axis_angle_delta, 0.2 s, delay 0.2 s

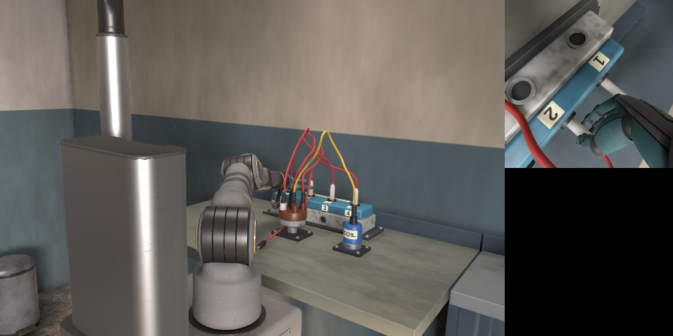R 733 246 117, 70 -69 -19, 69 72 -5, 8, tips 11 31 104, 18 52 105, 0 51 105. Base. Camera -478 -504 463, 75 63 -19, 64 -77 1

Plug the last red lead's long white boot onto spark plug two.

position: 0.0 0.0 0.2; rotation: -0.21 0.98 -0.04 0.7; gripper: 0.0; thumb: 0.5 3.2 -1.8; index: -0.2 -2.2 -1.0; middle: 0.4 -1.2 -0.6
base: 0.0 0.0 0.0
